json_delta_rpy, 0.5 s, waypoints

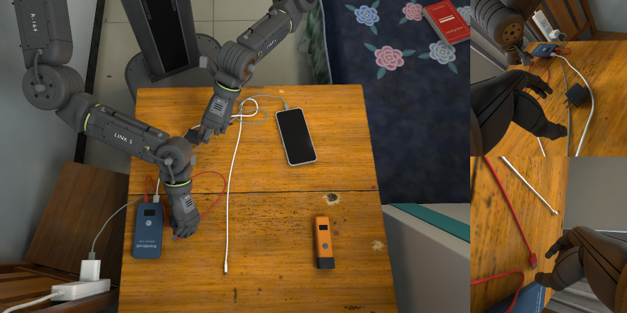R 659 -198 691, 20 -60 -77, 94 35 -3, 16, tips 13 19 104, 13 60 105, 5 36 63, -8 34 56, -18 33 50. L 453 -25 718, -4 -10 -99, -69 72 -5, 56, tips 12 -5 105, 20 -73 106, 5 -73 105, -8 -33 55, -18 -33 50. Base. Camera 826 -118 1551, -31 13 -94, 40 91 0

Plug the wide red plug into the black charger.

{"right": {"position": {"x": 4.8, "y": 7.6, "z": -2.0}, "rotation": {"roll": -4.0, "pitch": -3.2, "yaw": -4.9}, "grip": 0.22, "thumb": {"thumb_x": 0.2, "thumb_y": -1.6, "thumb_z": 0.9}, "index": {"index_x": -0.3, "index_y": 0.7, "index_z": 0.0}, "middle": {"middle_x": -0.1, "middle_y": 0.0, "middle_z": 0.1}, "ring": {"ring_x": -0.8, "ring_y": -0.2, "ring_z": -0.3}, "little": {"little_x": 0.3, "little_y": -0.2, "little_z": 0.5}}, "left": {"position": {"x": -3.8, "y": -34.7, "z": -9.2}, "rotation": {"roll": -2.4, "pitch": 6.3, "yaw": 5.4}, "thumb": {"thumb_x": 0.1, "thumb_y": -0.1, "thumb_z": 0.0}, "index": {"index_x": 0.0, "index_y": -0.2, "index_z": 0.0}, "middle": {"middle_x": -0.1, "middle_y": 0.2, "middle_z": 0.0}, "ring": {"ring_x": -0.1, "ring_y": 0.0, "ring_z": -0.2}, "little": {"little_x": 0.2, "little_y": 0.0, "little_z": -0.2}}, "base": {"forward": -0.1, "left": 0.1, "turn_left": 0.0}}
